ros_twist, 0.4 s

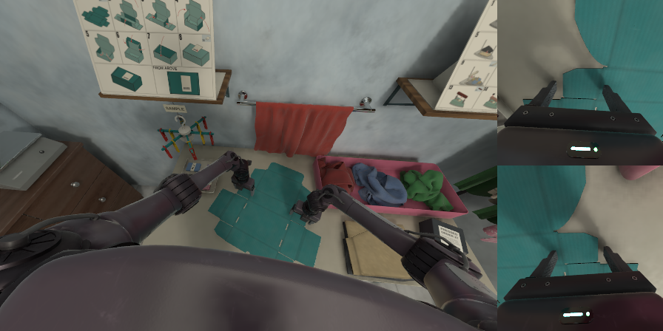R 427 -199 20, 1 5 -100, -31 -95 -5, 90. L 526 106 20, -3 -5 -100, -30 -95 6, 90. Base. Head 10 55. Camera 129 11 848, 56 10 -82, 17 -99 0

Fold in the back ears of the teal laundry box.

right_twist: {linear: {x: -0.001, y: 0.000, z: -0.022}, angular: {x: 0.00, y: 0.00, z: 0.00}}
right_gripper: {position: 0.090}
left_twist: {linear: {x: -0.004, y: 0.002, z: -0.020}, angular: {x: 0.00, y: 0.00, z: 0.00}}
left_gripper: {position: 0.090}
cmd_vel: {linear: {x: 0.000, y: 0.000}, angular: {z: 0.000}}
head: {pan: 0.00, tilt: 0.00}
